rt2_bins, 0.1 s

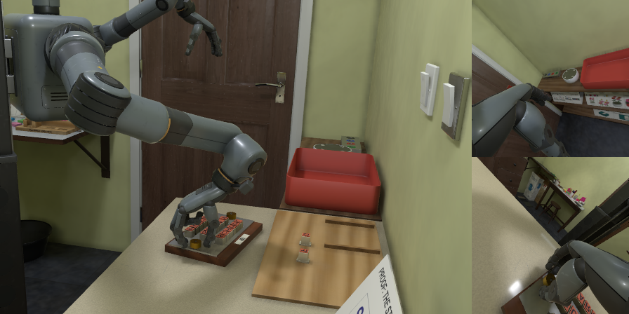R 240 -451 40, 0 -1 -100, -86 50 0, 33, tips 17 22 124, 26 71 124, 6 72 125, -13 40 66. L 587 148 414, 0 0 -100, -100 0 0, 96, tips 17 13 122, 29 -106 123, 6 -107 125, -18 -107 121. Camera -250 -1318 506, 54 80 -26, 83 -55 5

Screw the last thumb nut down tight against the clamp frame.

0 129 130 127 128 128 128 191 128 130 128 128 126 128 128 126 128 128 128 128 128 128 128 128 128 128 0 128 128 128 128 128 128 128 128 128 128 128 128
